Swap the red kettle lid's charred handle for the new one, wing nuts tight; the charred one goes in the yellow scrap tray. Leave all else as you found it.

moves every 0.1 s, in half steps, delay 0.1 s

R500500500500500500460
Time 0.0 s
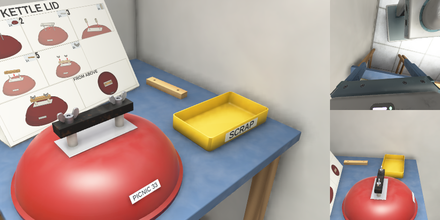C529 R582545333500600501450501413110e596455251

R484500494500506500460
R458498483499514499460
R432496473497524500469
R415496468500534500500
R408498467500538500500
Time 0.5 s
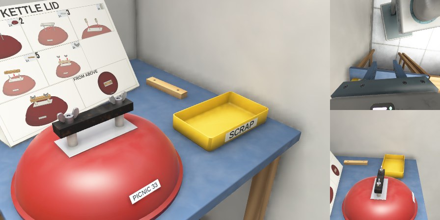C529 R569544328500600500436500423046e596455250

R405498464500538500500
R405498464500538500500
R407496466500538500500
R407496466499538501500
R404498466499538501500
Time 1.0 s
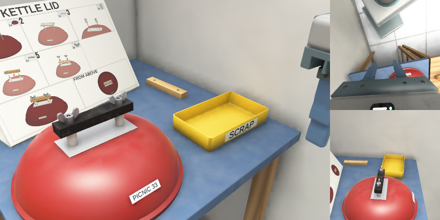C529 R543544319501600500413501451046e591455252

R405496467500538500500
R407496466500538500500
R407496466501538501500
R407498466500538503500
R405498464499538501500
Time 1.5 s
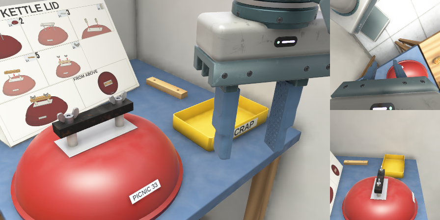C529 R517543309500600500401500484046e581454257

R405496467500538500500
R407496466500538500500
R409500466501536501500
R419504469501532501500
R437508477499526501500
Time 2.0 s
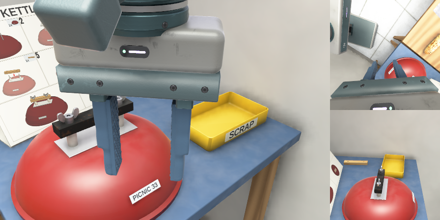C529 R493542300501600500402501518046e567456262

R463508487499518501500
R484504496
hold
R500500500
hold
hold
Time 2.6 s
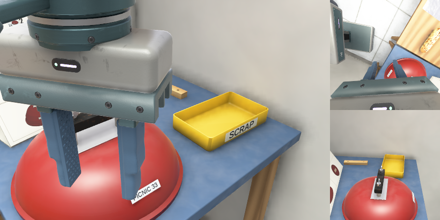C529 R488544299500600500403500526046e563457264

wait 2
B501500499
B508500494
B521500485
B535499474
B547498464
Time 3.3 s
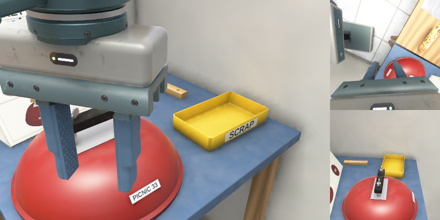C529 R484543304500600500404500528046e557457269

R500502503 B555498458
B560498457
B562497456
B560497455
B555498461
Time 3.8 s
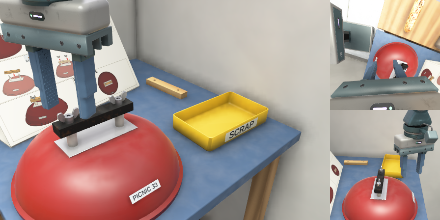C529 R469544339500600500410500543046e535457293

B546499469
B534499476
B520499484
R503498497
hold
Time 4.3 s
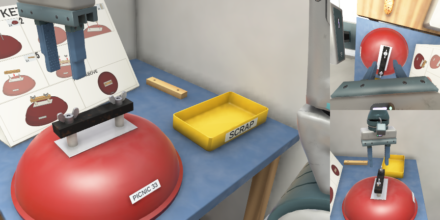C529 R463544362500600499414500552046e525457306

hold
hold
R499500501
hold
hold
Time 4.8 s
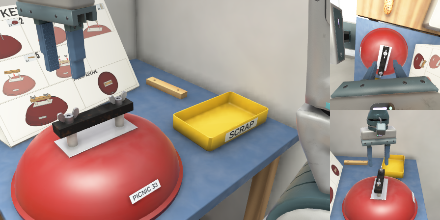C529 R463544360500600500414500551046e525457306

hold
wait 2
R499518499
R497538497500498500500
R496550496
R497552497
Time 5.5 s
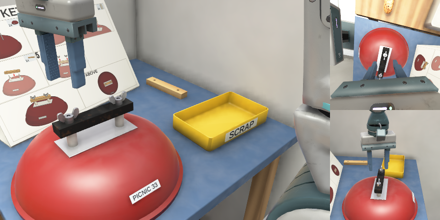C529 R462550360500600500414500551046e523457307

R497554497500498500500
R498554496
R498546496
R500536497
R500522500
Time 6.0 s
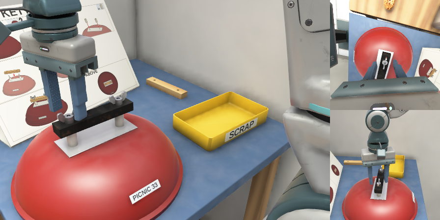C529 R462563359500600500413500550046e519459311

hold
R500500500
R500500500500500500460
R500500500500500500460
R500500500500500500463
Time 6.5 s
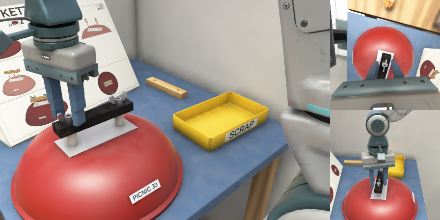C529 R462565359500600500413500550014e518459311

hold
hold
hold
R500498500500456500500
R500498500499412501500
R500498500499394501500
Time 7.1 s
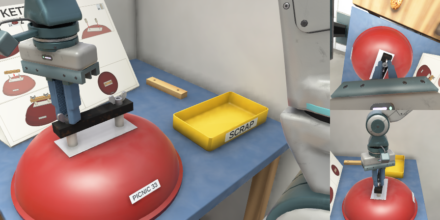C529 R461565359500600500402500520014e519459312

R500498500500392500500
R500498500500392500500
R500498500499394501500
R500498500499394501500
R500498500499394501500
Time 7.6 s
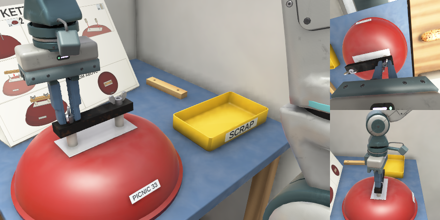C529 R461565359500600500430500429014e520459314

R500498500499394501500
R500498500499394501500
R500498500499392501500
R500498500499392501500
R500498500499394501500
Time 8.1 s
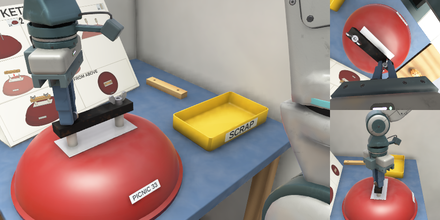C529 R461565359501600500522500403014e522459316

R500498500499394501500
R500498500499394501500
R500498500499394501500
R500498500499392501500
R500498500499392501500
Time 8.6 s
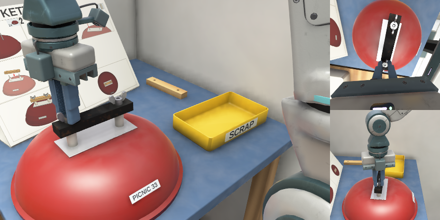C529 R462565359500600500594500466014e523460318

R500498500499394501500
R500498500499394501500
R500498500499394501500
R500498500499400501500
R500498500499438501500
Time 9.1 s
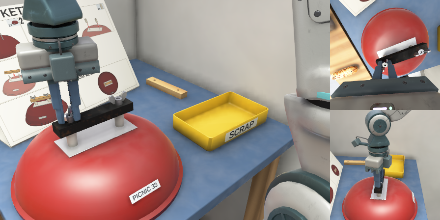C529 R462565359500600500581500559014e526460320

R500498500499478501500
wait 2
R500498500500500500500
hold
R500498500500524500532
R500498500500568500500
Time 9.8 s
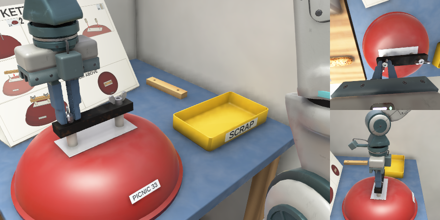C529 R462565359500600500579500561026e526460321

R500500500500598500500
R500502500501608499500
R500500500501608499500
R500498500500608500500
R501500501500608500500
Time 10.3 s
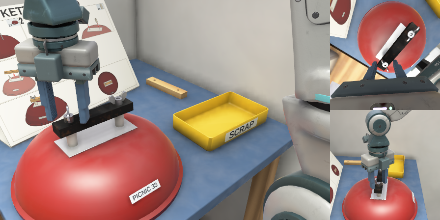C529 R461564359499600500595500469046e524459317

R500500500500610497500
R500500500500610497500
R500500500500608500500
R501500499500608500500
R501500499501608499500
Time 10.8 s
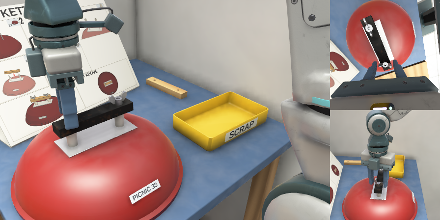C529 R462564359500600500524500403046e522459315

R500500500501608499500
R500500500500610500500
R500500500500610500500
R500500500499608499500
R500500500499608499500
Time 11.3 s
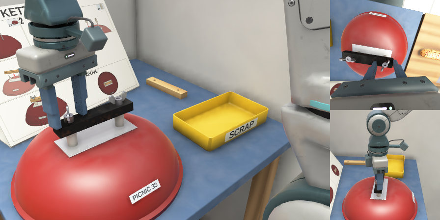C529 R462565359500600500430500429046e520459313

R500500500501608499500
R500500500501608499500
R500500500500608500500
R501500501500610500500
R500500500501610499500
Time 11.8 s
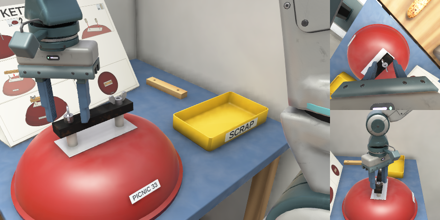C529 R462565359500600500403500523046e518459311

R500500500501608499500
R500500500500608500500
R500500500500608500500
R500500500501608499500
R500500500501610499500
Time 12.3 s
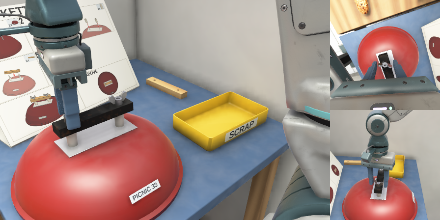C529 R461565359500600500468500595046e517459309

R500500500500610500500
R500500500500594500500
R500500500500568500500
R500500500500550500500
R501500501501542499500
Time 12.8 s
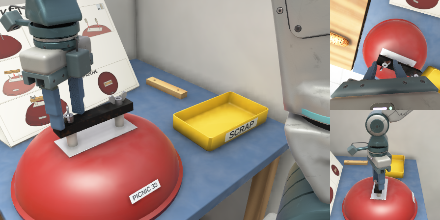C529 R461565359500600500543501590046e516459308

R500500500501542499500
R500500500500518500460e493502493
R500500500500472500460
R500500500500432500472
R500500500499404501500
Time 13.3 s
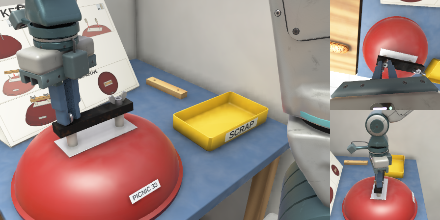C529 R461565359500600500537500593014e515459307

R500500500499392501500
R500500500499388501500
R500500500499388501500
R500500500499388501500
R500500500499388501500
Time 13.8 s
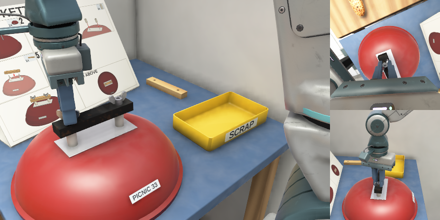C529 R462565359500600500439500579014e517459309

R500500500499388501500
R500500500499388501500
R500500500499388501500
R500500500499388501500
R500500500500388500500
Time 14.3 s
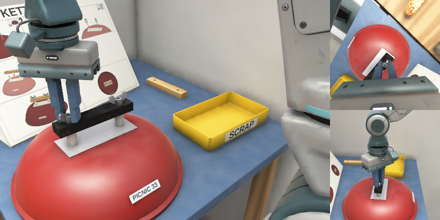C529 R461565359500600500401500487014e518459311

R500500500500390500500
R500500500499390501500
R500500500499388501500
R500500500499388501500
R500500500499388501500
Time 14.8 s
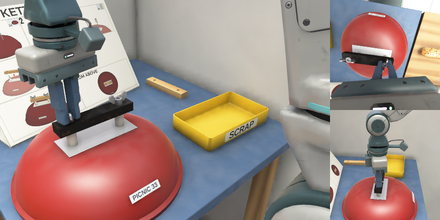C529 R461565359500600500461500408014e520459313

R500500500499388501500
R500500500499388501500
R500500500499388501500
R500500500499388501500
R500500500499388501500
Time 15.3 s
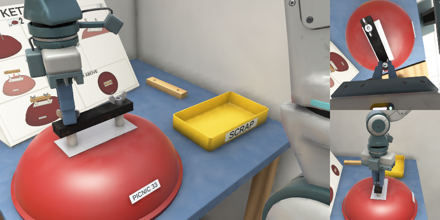C529 R461565359500600500560500420014e521459315

R500500500499388501500
R500500500499388501500
R500500500499388501500
R500500500500388503500
R500500500500388503500
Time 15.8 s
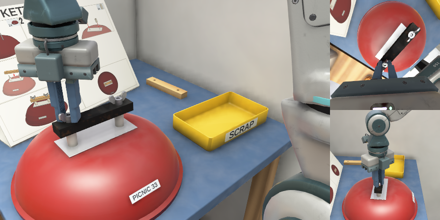C529 R462565359500600500599500512014e523460317

R500500500499390501500
R500500500500414500500
R500500500500458500500
hold
hold
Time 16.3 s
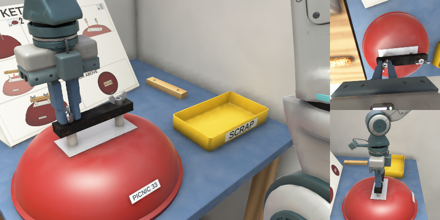C529 R462565359500600500575500566014e524460319

R500500500500544500532
R500500500500590500500
R500500500500608500500
R500500500501610499500
R500500500501610499500
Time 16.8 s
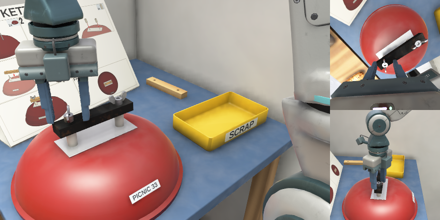C529 R462565359500600500600500499046e523459317

R500500500500610500500
R500500500500610500500
R500500500501610499500
R500500500500608497500
R500500500499608499500
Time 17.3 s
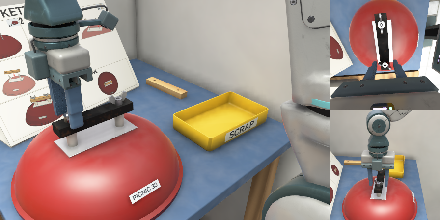C529 R461565359500600500551500414046e521459315

R500500500500610500500
R500498500501610499500
R500498500501608499500
R500500500500608500500
R500500500500610500500
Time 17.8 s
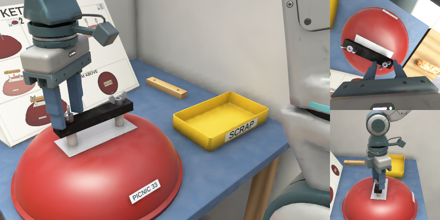C529 R461565359500600500453500412046e520459312

R500500500501610499500
R500500500500610497500
R500500500500610500500
R501500501500610500500
R500500500500608500500
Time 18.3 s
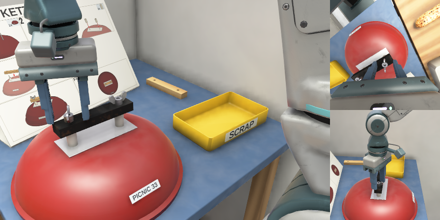C529 R462564359500600500400500495046e518459311

R500500500501608499500
R500500500501610499500
R500500500500610500500
R500500500500608500500
R500500500500608500500
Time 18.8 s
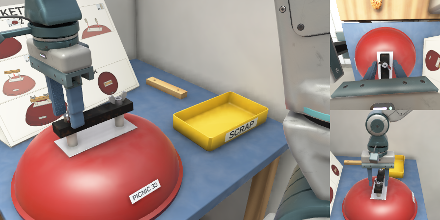C529 R461565359500600500443500582046e516459309

R500500500501610499500
R500500500501610499500
R500500500500606500500
R501500501500584500500
R501500501500560500500
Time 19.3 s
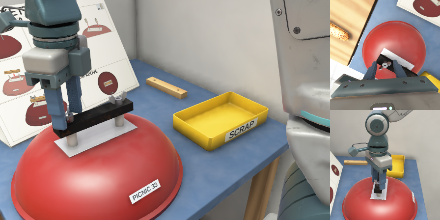C529 R462565360500600500534500594046e515459307

R500500500500548500500
R500500500500546500500
R500500500501524499460e487502488
R500500500500480500460
R499500499500436500469
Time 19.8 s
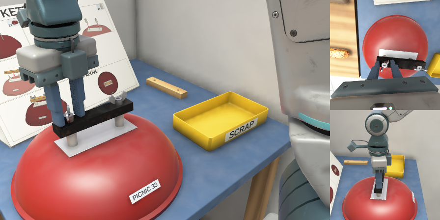C529 R461565359500600500554500584014e513459305

R501500499499406501500
R501500499499392501500
R501500501500388500500
R501500501500388500500
R501500501500390500500
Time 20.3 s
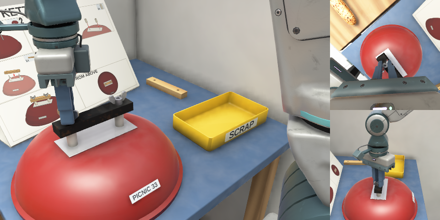C529 R461564359500600500462500592014e515459307

R501500501499390501500
R501500501499388501500
R501500501500388500500
R501500501500388500500
R501500501500388500500
